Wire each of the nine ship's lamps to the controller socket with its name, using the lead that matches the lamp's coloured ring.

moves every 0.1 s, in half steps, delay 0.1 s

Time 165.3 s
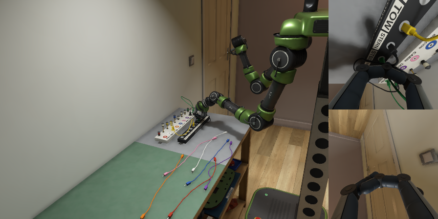C523 R632605755484553583401490487000t500483645i512479597m488520647e655646673 L547694661484589543403477511000t500510645i512521597m488494644e620659563

hold
hold
hold
hold
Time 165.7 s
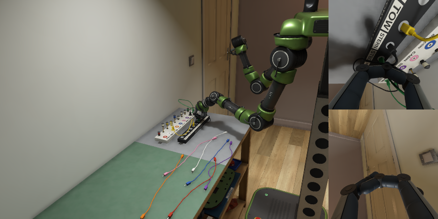C523 R632605755484553583401490487000t500483645i512479597m488520647e655646673 L547694661483589543403476511000t500508646i512521597m488492645e620659563

hold
hold
L502518496
L502506496
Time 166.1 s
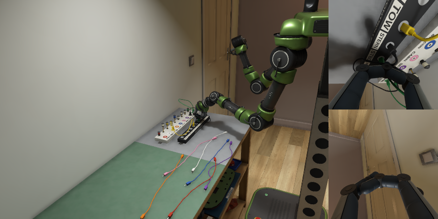C523 R632605755484553583401490487000t500483645i512479597m488520647e655646673 L547694661483589543403476511000t500508646i512521597m488492645e620659563

L502498496
L503492499
L503492499
hold
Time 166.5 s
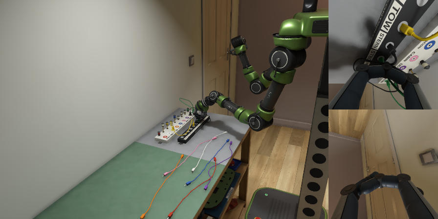C523 R631605755484554583401491487000t500483645i512479597m488520647e655646673 L547694661484590541403478512000t500507646i512521597m488492645e620659564

Lt500498496m500510496
Lt500498495m500514494
Lt500498495m500517492
Lt500494493m500518490
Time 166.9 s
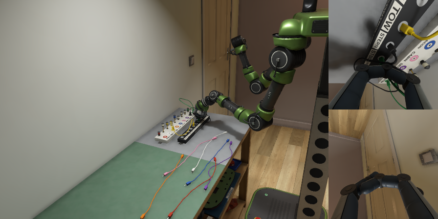C523 R631605755484554583401491487000t500483645i512479597m488520647e655646673 L547693661485590541403478512000t500509644i512521597m488493645e620659564

Lt500502496m500500497
L499494497t500505497m500491499
Lt500509501m500491499
Lt500506503m500490500
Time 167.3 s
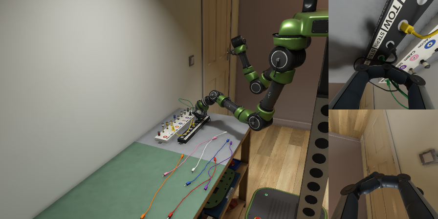C523 R631605755484554583401491487000t500483645i512479597m488520647e655646673 L547693661484590541403478512000t500514641i512521597m488489643e620658564

Lt500502504m500490502
Lt500500503m500494503
hold
Lt500500501
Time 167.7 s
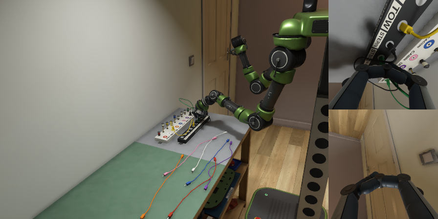C523 R631605755484554583401491487000t500483645i512479597m488520647e655646673 L547693661484590541403478512000t500517645i512521597m488480646e620658564

Lm500500501
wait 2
L504486487
L511470474500498500500
L514446462504494497500
L515424456510490494500
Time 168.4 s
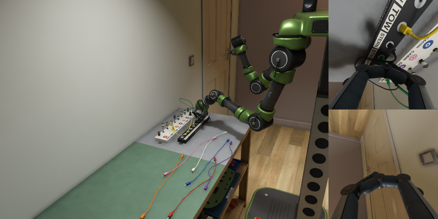C523 R631605755484554583401491487000t500483645i512479597m488520647e655646673 L548689658484590541403478511000t500517645i512521597m488480647e621659562

L514408458520482487500
L512400463526476484500
L508400466530470481500
L500408464530468479500
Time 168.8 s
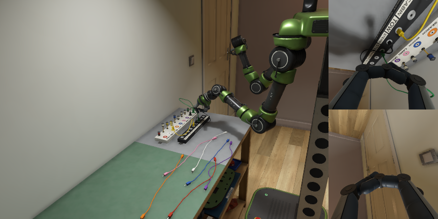C523 R631605755484553583401491487000t500483645i512479597m488520647e655646673 L550674652485585551401485496000t500517645i512521597m488480647e622660558

L488430447533468479500
L477454430533468479500
L469478415534466481500
L465490409534466481500
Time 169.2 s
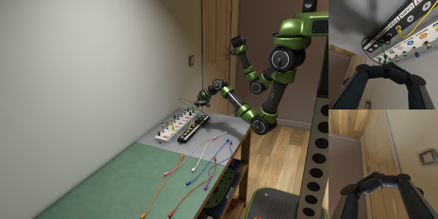C523 R631605755484554583401491487000t500483645i512479597m488520647e655646673 L548664644485577562402498479000t500517645i512521597m488480647e624661553

L464498406534466481500
L464500406533466483500
L464502406533466483500
L464502406533466483500
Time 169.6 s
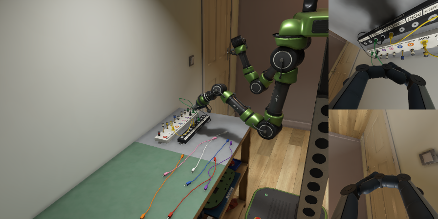C523 R631605755484553583401491487000t500483645i512479597m488520647e655646673 L542664629479566572409514462000t500517645i512521597m488480647e629663545

L466502407533466483500
L465502409534466486500
L465500409534466486500
L465500409534464486500
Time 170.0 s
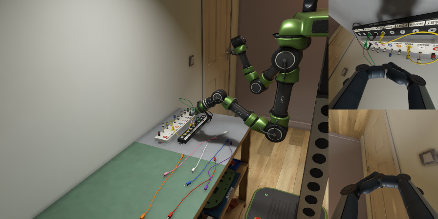C523 R631605755484553583401491487000t500483645i512479597m488520647e655646673 L536664615471554579419530449000t500517645i512521597m488480647e636663540

L465502409534464486500
L466502411534464486500
L466502411534464486500
L466502411534464486500
